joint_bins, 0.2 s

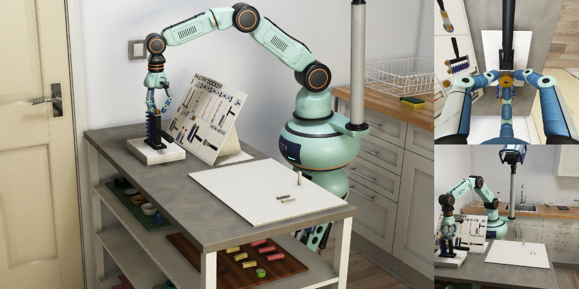R joints 15 40 66 1 69 14, 595 -158 1052, 0 0 -100, 87 -50 0, 31, tips 0 -23 146, 20 12 146, -20 12 146. Torso joints 308. Base. Camera 1498 1942 1717, -46 -82 -33, -88 48 1

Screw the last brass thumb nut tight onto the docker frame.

128 128 128 128 127 45 55 128 128 128 128 128 128 128 128 128 128 128 128 128
